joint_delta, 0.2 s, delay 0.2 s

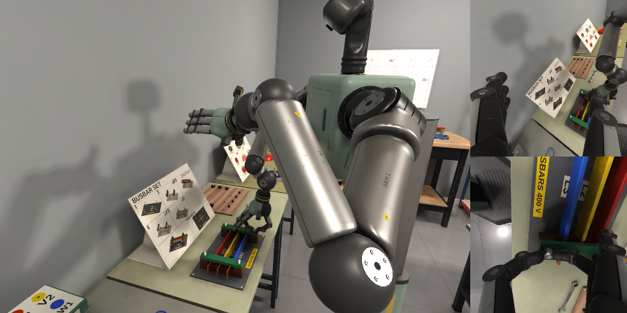R joints 39 53 -88 126 -67 -57 157, 288 -209 902, 17 -3 -99, 98 -12 17, 12, tips 0 -16 128, 23 86 142, 0 13 130, -23 81 144. L joints 42 52 -14 144 -65 0 162, 434 48 1381, 37 -85 -37, -89 -21 -42, 126, tips 0 76 145, 23 -74 147, 0 -74 147, -23 -74 147. Torso joints 933. Base. Camera 395 782 1548, -2 -95 -31, -100 2 1

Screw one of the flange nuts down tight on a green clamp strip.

R554531458494565603079512t500494500i500505497m500507500r500506496 L500500500499500501500500 B500500500
